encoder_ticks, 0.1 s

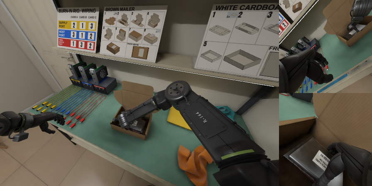R joints 89 4 -128 89 54 -73 130, 517 -13 31, 0 -1 -100, 89 -45 0, 81, tips 12 -17 100, 18 98 99, 4 96 102, -11 96 99, -23 90 84. L joints 66 95 -70 127 84 -49 9, 420 339 221, 0 0 -100, -91 42 0, 31, tips 12 -18 104, 18 -61 105, 4 -61 106, -11 -61 102, -23 -62 91. Torso joints 751. Base. Head -8 40. Camera 137 -10 630, 75 -11 -65, -14 -99 0
3061,2091,595,3063,2659,1222,3528,81,12,-17,100,18,98,99,4,96,102,-11,96,99,-23,90,84,2804,3134,1251,3491,3004,1490,2150,31,12,-18,104,18,-61,105,4,-61,106,-11,-61,102,-23,-62,91,751,0,0,2048,1954,2507

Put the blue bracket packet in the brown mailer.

3062,2092,596,3063,2660,1221,3527,81,13,-17,100,18,95,101,4,96,102,-11,95,99,-23,93,82,2804,3134,1251,3491,3004,1490,2150,31,12,-17,105,18,-60,106,4,-61,105,-11,-60,102,-23,-62,91,751,0,0,2048,1954,2507
